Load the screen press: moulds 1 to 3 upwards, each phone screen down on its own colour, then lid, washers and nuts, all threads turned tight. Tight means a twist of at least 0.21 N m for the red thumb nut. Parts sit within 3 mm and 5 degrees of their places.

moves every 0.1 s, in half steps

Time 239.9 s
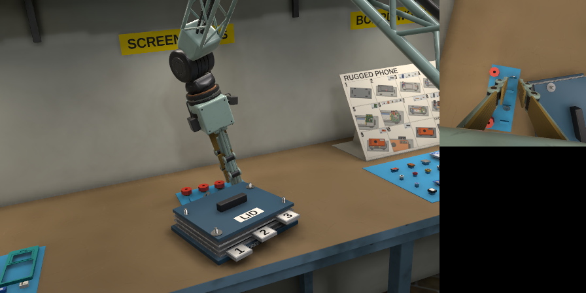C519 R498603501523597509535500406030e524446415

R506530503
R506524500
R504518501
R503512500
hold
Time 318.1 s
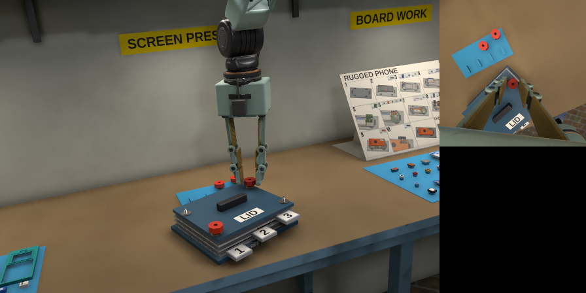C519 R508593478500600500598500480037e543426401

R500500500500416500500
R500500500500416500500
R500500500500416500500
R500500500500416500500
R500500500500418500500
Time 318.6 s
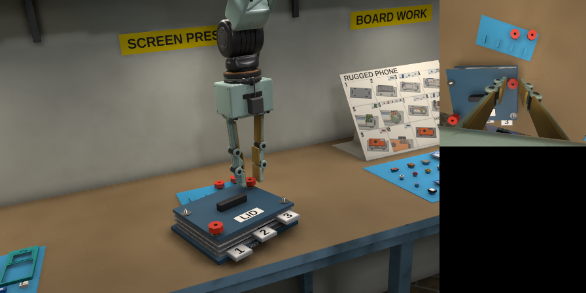C519 R508593478500600500585500553037e543426401

R501500501500418500500
R501500501500416500500
R500502500500416500500
R499502499500416500500
R500500500500416500500
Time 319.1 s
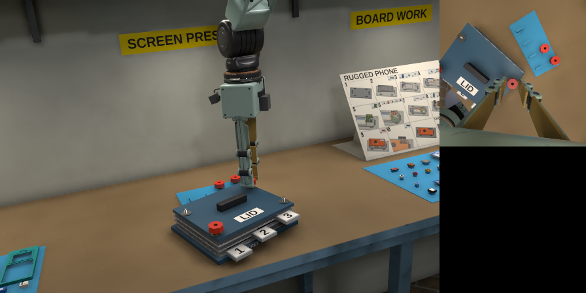C519 R508593478500600500526500597037e543426401

R500498500500416500500
R500500500500416500500
R500500500500418500500
R500500500500416500500
R500500500500416500500
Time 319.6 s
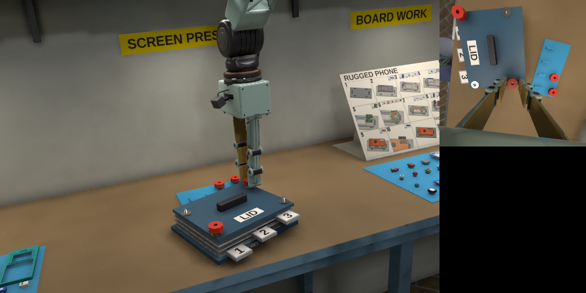C519 R508593478500600500453500588037e543426401

R500500500500416500500
R500500500500418500500
R500500500500416500500
R500500500500416500500
R500500500500428500500
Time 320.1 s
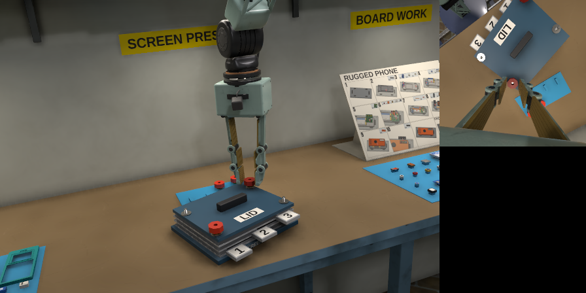C519 R508593478500600500405500532037e543426401

R501500499500460500500
hold
hold
R499500501500502500489
hold
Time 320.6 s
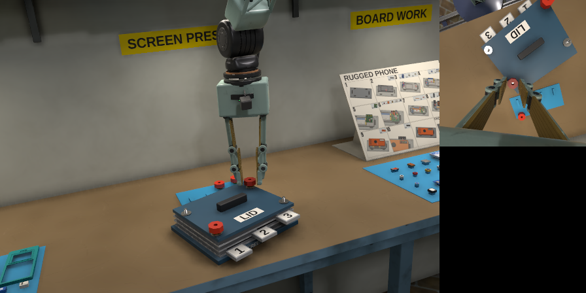C519 R508593478500600500401500514037e543426401

R500500500
hold
hold
hold
R500500500500512500500
R500500500500542500500
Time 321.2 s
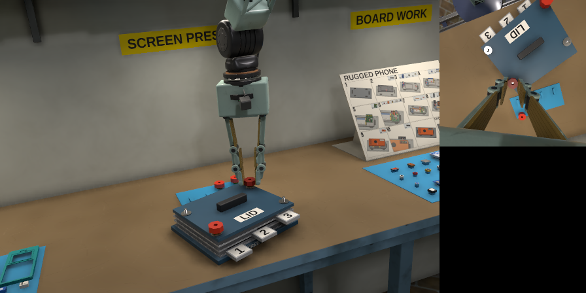C519 R508593478501600500402501517029e543426401

R500500500501570501500
R500500500501584501500
R500500500500584500500
R500500500499584501500
R500500500500584500500
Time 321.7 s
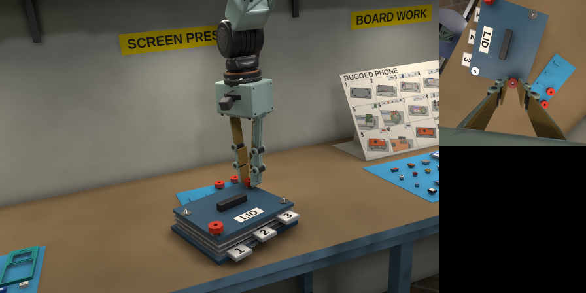C519 R508593478500600500435500576029e543426401

R500500500500584500500
R500500500500584500500
R499500501500584500500
R499500501500584500500
R499500501500584500500
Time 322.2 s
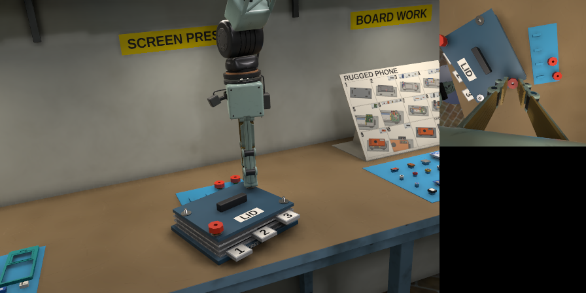C519 R508593478501600500505500600029e543426401

R499500501501584501500
R499500501501584501500
R499500501500584500500
R499500501500584500500
R499500501500584500500
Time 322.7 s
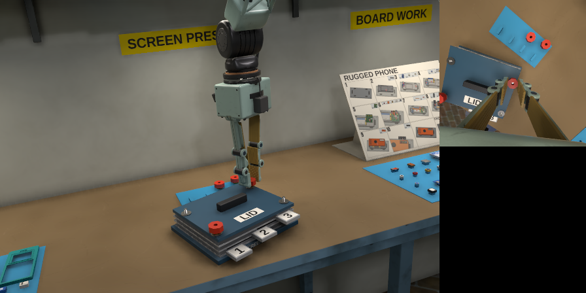C519 R508593478501600500573500569029e543426401

R500500503501584501500
R500500503501584501500
R500500503501584501500
R499500501500584500500
R500500503500584500500
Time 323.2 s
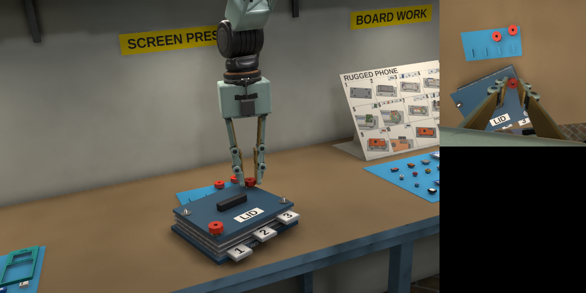C519 R508593478500600500600500500029e543426401

R500500503500584500500
R500500503501584501500
R501500501501584501500
R501500501500584500500
R501500501500584500500
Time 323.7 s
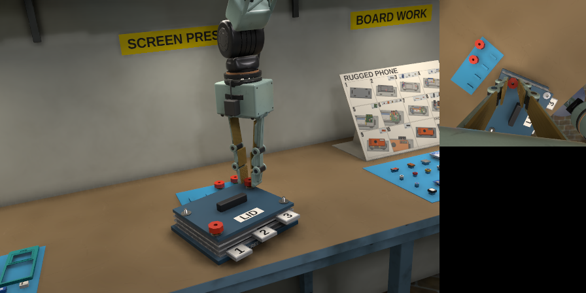C519 R508593478500600500573500432029e543426402

R501500501501584499500
R501500501501584499500
R501500501500582500500
R501500501500584500500
R501500501500584500500
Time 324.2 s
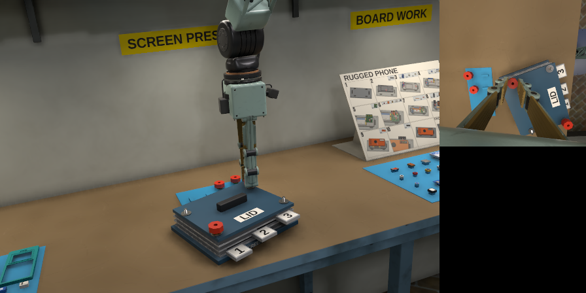C519 R508593478500600500507500400029e543426402

R501500501500584500500
R501500501500584500500
R501500501501584499500
R501500501501584499500
R500500500500580500500
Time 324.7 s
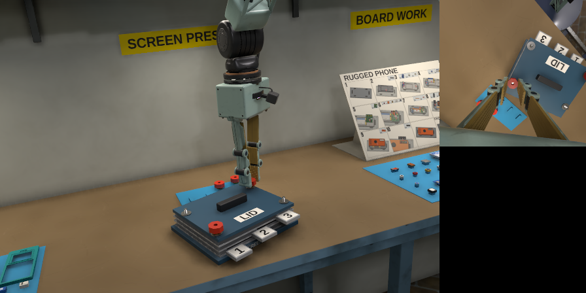C519 R508593478500600500436500423029e543426401

R500500500500554500500
hold
hold
hold
R501500501500500500508
hold
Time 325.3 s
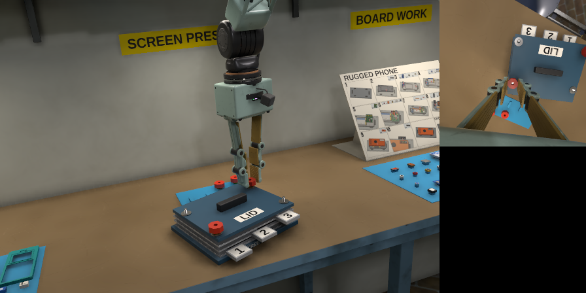C519 R508593478500600500420500440029e543426402

hold
R500500500
hold
hold
R500500500500484500500
R500500500500452500500
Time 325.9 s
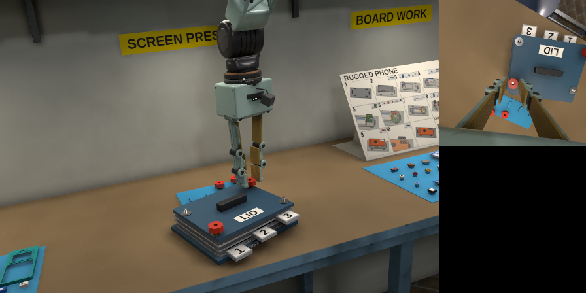C519 R508593478500600500422500438037e543426402

R500500500500426500500
R500500500500418500500
R500500500500416500500
R500500500500416500500
R500500500500416500500
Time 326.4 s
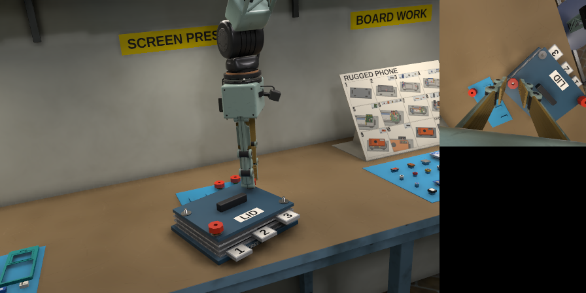C519 R508593478500600500481500402037e543426402

R500500500500416500500
R500500500500416500500
R500500500500416500500
R500500500500416500500
R500500500500416500500
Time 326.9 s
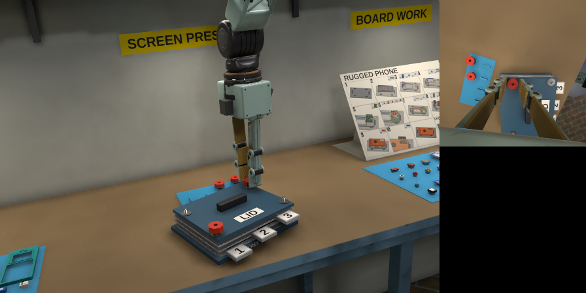C519 R508593478500600500554500416037e543426401

R500500500500416500500
R500500500500416500500
R500500500500416500500
R500500500500418500500
R500500500500418500500
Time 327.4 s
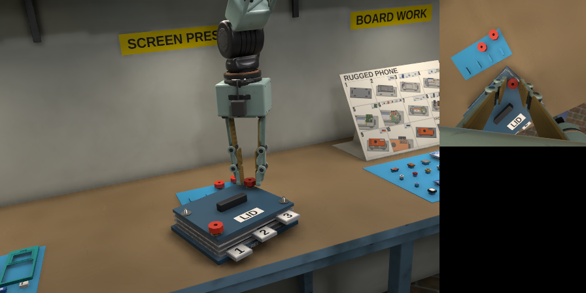C519 R508593478500600500597500476037e543426401

R500500500500416500500
R500500500500416500500
R500500500500416500500
R500500500500416500500
R500500500500416500500
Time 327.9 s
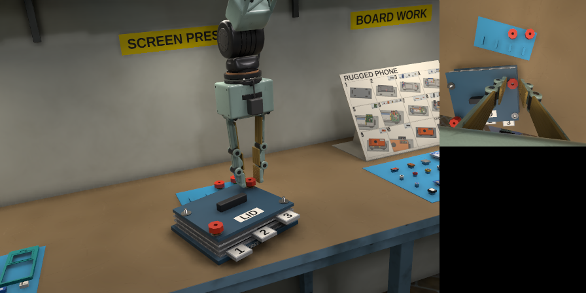C519 R508593478500600500587500549037e543426401

R500500500500416500500
R500500500500418500500
R500500500500418500500
R500500500500416500500
R500500500500416500500
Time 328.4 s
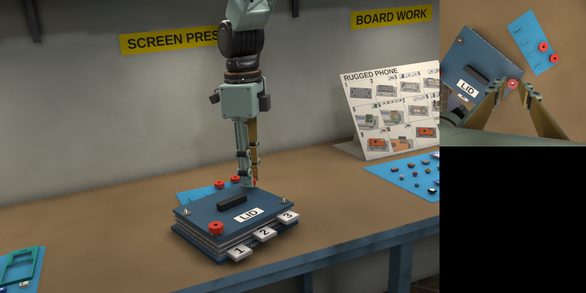C519 R508593478500600500530500595037e543426402

R500500500500416500500
R500500500500416500500
R500500500500416500500
R500500500500416500500
R500500500500416500500
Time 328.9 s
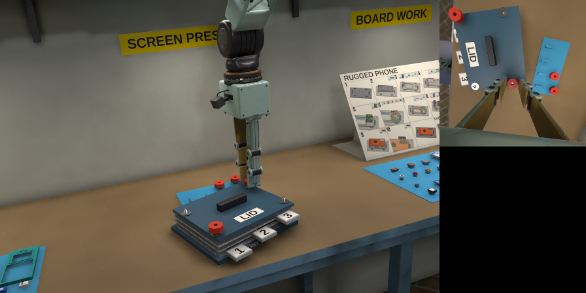C519 R508593478500600500457500590037e543426402

R500500500500416500500
R500500500500416500500
R500500500500418500500
R500500500500418500500
R500500500500422500500
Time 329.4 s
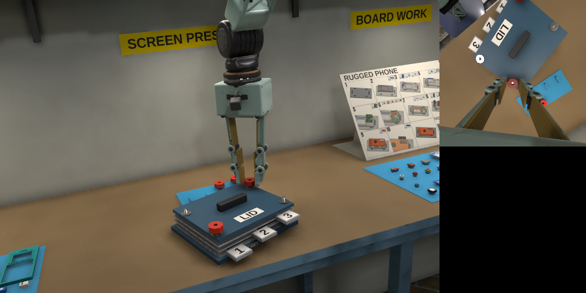C519 R508593478500600500407500536037e543426402

R500500500500450500500
R500500500501480501500
hold
R501500499500500500489
hold
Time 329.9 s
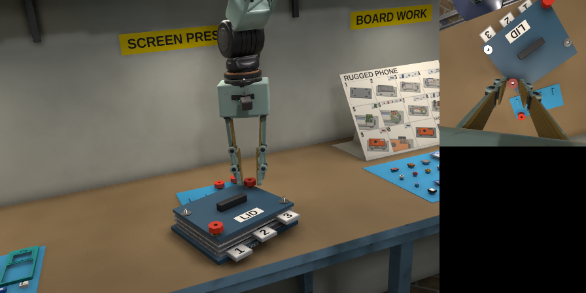C519 R508593478500600500401500514037e543426401

hold
hold
R500500500500506500500
R500500500500534500500
R500500500500566500500
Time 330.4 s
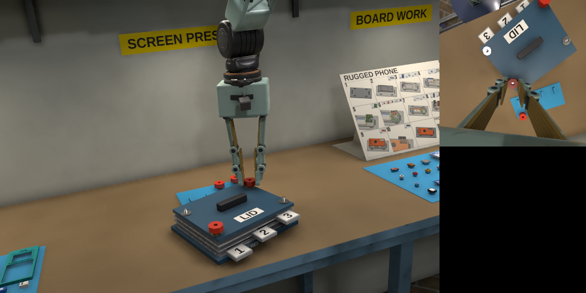C519 R508593478500600500403500523029e543426401

R500500500500582500500
R500500500500584500500
R500500500500584500500
R500500500500584500500
R500500500500584500500
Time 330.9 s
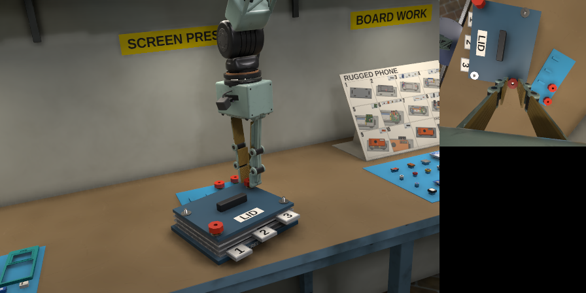C519 R508593478500600500444500583029e543426401

R500500500500584500500
R500500500500584500500
R500500500500584500500
R500500500500584500500
R500500500500584500500
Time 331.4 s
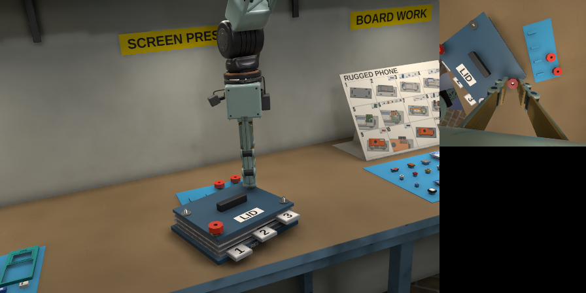C519 R508593478500600500516500599029e543426401

R500500500500584500500
R500500500500584500500
R500500500500584500500
R500500500500584500500
R500500500500582500500
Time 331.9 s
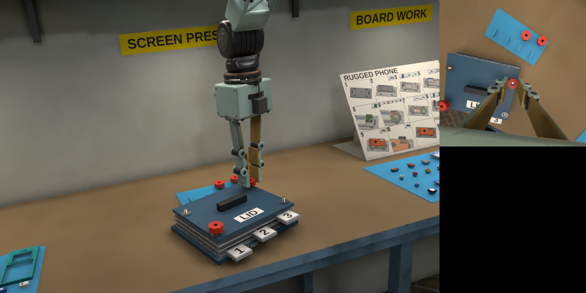C519 R508593478500600500580500561029e543426401

R500500500500584500500
R500500500500584500500
R500500500500584500500
R500500500500584500500
R501500501500584500500
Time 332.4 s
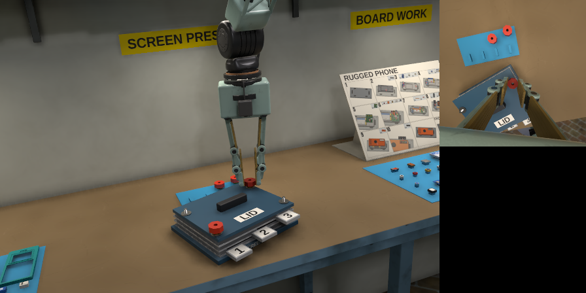C519 R508593478500600500599500490029e543426401

R501500501500584500500
R500500500500584500500
R500500500500582500500
R500500500500582500500
R501500501500584500500
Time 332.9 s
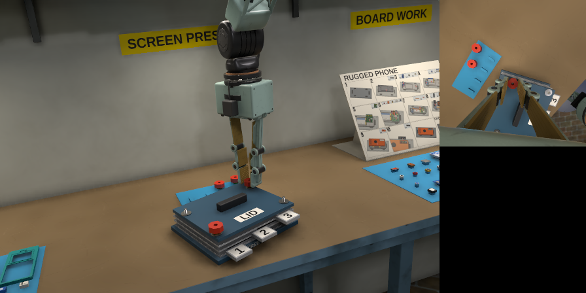C519 R508593478500600500566500425029e543426402

R501500501500584500500
R501500501500584500500
R500500500500584500500
R500500500500584500500
R500500500500584500500
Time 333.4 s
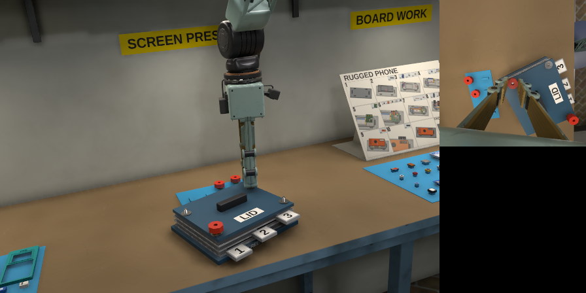C519 R508593478500600500496500400029e543426402

R501500501500584500500
R501500501500584500500
R500500500500584500500
R500500500500584500500
R500500500500564500500
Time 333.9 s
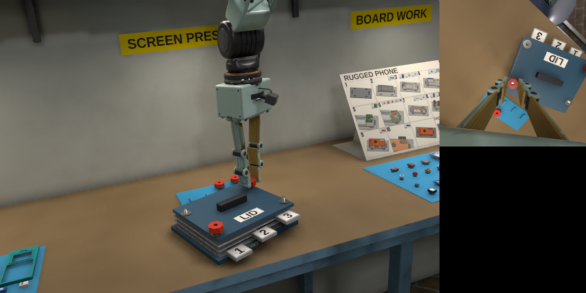C519 R508593478500600500429500430029e543426401

R501500501500530500500
hold
hold
R500500500500500500510
R500500500500500500508
hold
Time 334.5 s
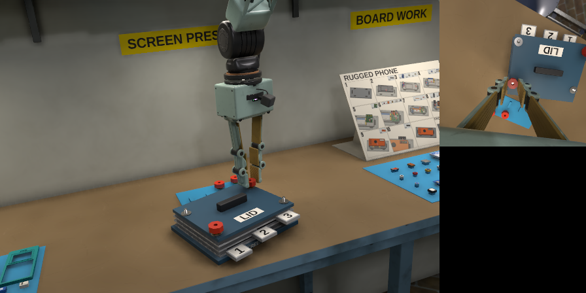C519 R508593478500600500420500441033e543426401

hold
hold
hold
R499488501500498500500
R497476503500492500504
R494470508500474500500
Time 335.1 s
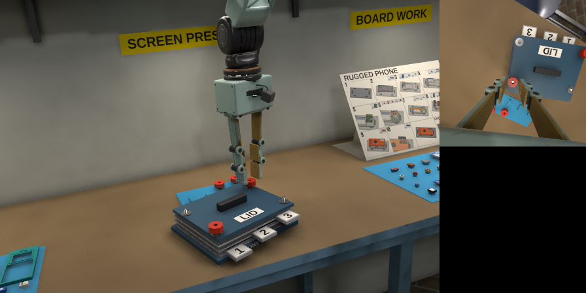C519 R508590479500600500422500437037e544425401

R490476516500454500500
R484486524500434500500
R482494530500422500500
R482502530500418500500
R482502530500416500500
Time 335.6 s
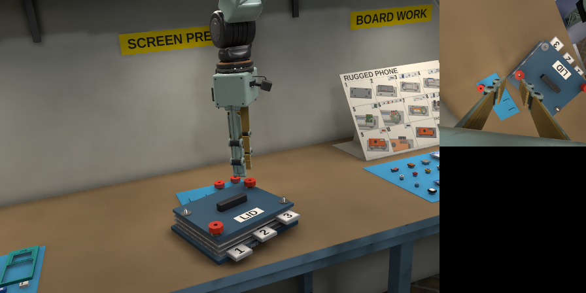C519 R504588485500600500474500403041e542427403

R480502528500416500500
R482502530500416500500
R482504530501416501500
R482506530501416501500
R480508528501418501500
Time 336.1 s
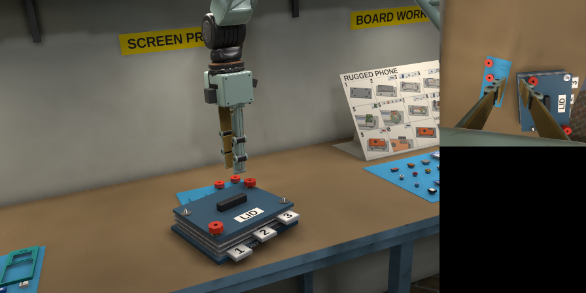C519 R499588493500600499548499412041e539432408

R480512531501418501500
R482516530501416501500
R480514531501416501500
R480512528501416501500
R482514530501416501500
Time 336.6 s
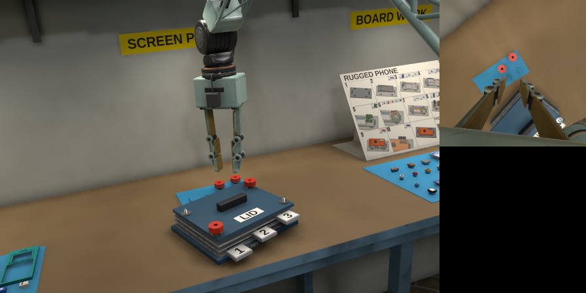C519 R494592500500600499595499469041e536439413

R482514530501416501500
R480514528501418501500
R479516530501418501500
R480514528503418500500
R483514525503426500500
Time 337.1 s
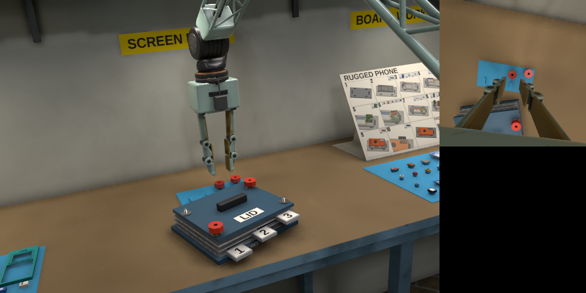C519 R489596508501600499591500541041e532446419

R487510521501440501500
R492506514501458501500
R493506510501474501500
R496502504501486501500
R500500503501494501500
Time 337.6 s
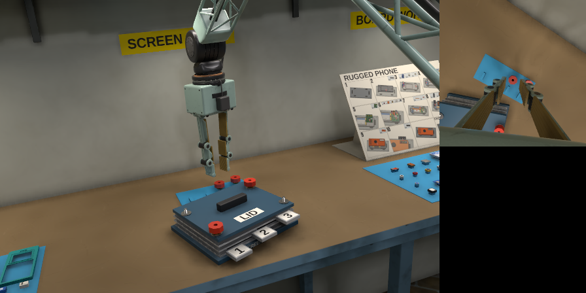C519 R487597511500600500575500566041e531449421

R500500500
hold
hold
hold
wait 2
R500512500
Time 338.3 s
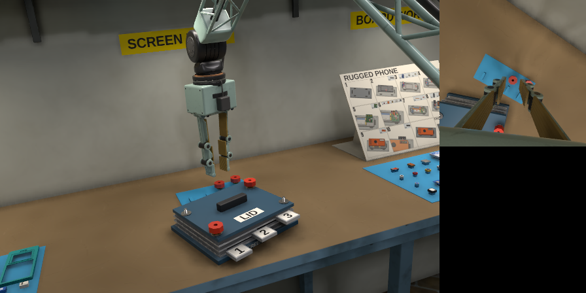C519 R487597511500600500575500566041e531449421

R500528500
R501542501
R501544501
R500536500
R500526500
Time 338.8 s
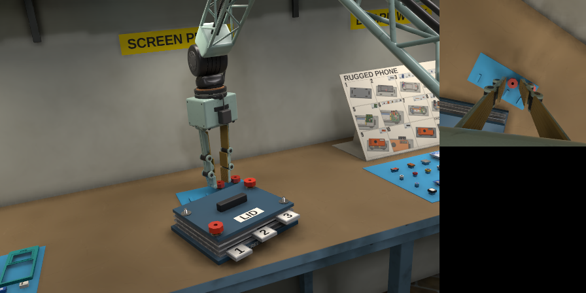C519 R487607511500600500575500566041e529453424

R500510500
hold
hold
R500500500500500500460
hold
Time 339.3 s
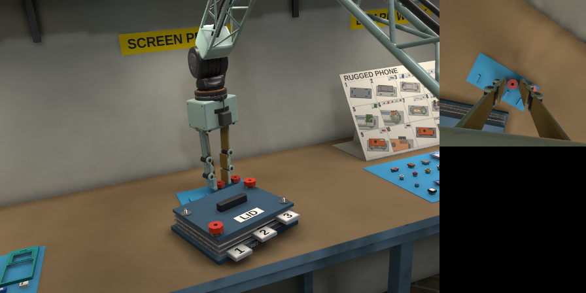C519 R487608511500600500575500566038e529454425

hold
hold
hold
hold
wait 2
R500486497500498500500
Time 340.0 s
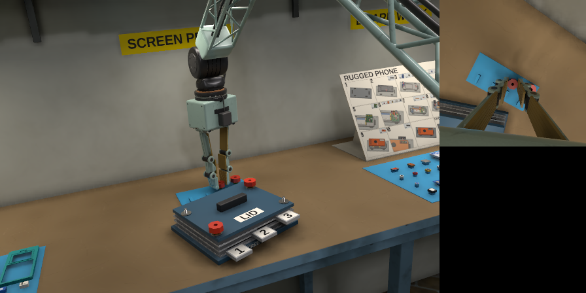C519 R487607511500600500575500566028e529454425

R499474493500492500500
R494464480500474500500
R490468467500454500500
R486470452499434499500
R482472442499422499500
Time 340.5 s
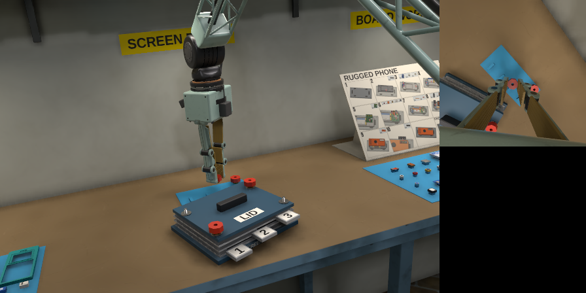C519 R485599503500600501545499589028e530447419

R482478436499416499500
R482476436499416499500
R483476438497416500500
R483476438497414500500
R480480438497414500500
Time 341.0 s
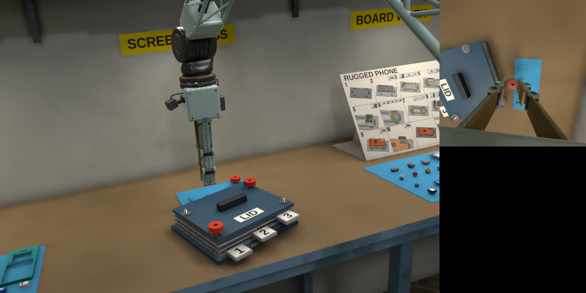C519 R480593487500600501471499596028e528437407

R480480438499414499500
R480484438497414497500
R482486436496414499500
R483490438497416500500
R483492438497416500500
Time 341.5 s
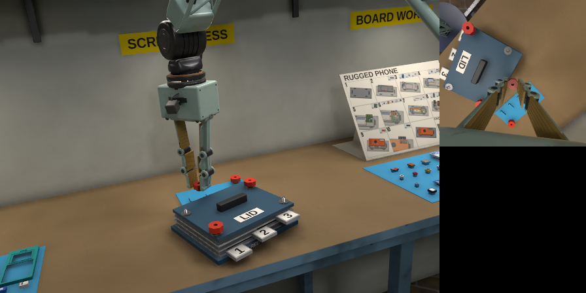C519 R476590471500600501413500548028e526429397

R482492439497414500500
R480494438497414500500
R482492436497416500500
R483492441497420500500
R484496448497428500500
